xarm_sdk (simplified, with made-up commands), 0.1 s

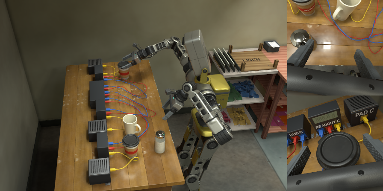R 507 -348 1232, 88 -9 -47, -10 -99 1, 110. L 345 297 1301, 56 -9 -82, -17 -99 0, 84. Base. Camera 645 1544 2411, -11 -78 -61, -99 14 0
right.set_servo_cartesian([506.9, -348.2, 1231.5, 179.3, -61.6, -5.3])
right.set_gripper_position(847)
left.set_servo_cartesian([345.0, 297.1, 1300.7, -179.8, -34.9, -9.9])
left.set_gripper_position(651)
base.move(0.0, 0.0, 0.0)

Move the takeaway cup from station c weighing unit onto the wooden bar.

right.set_servo_cartesian([475.3, -340.1, 1256.9, 179.6, -57.5, -3.0])
right.set_gripper_position(824)
left.set_servo_cartesian([344.8, 297.1, 1300.9, -179.8, -34.9, -9.9])
left.set_gripper_position(697)
base.move(-0.2, 0.0, 0.0)
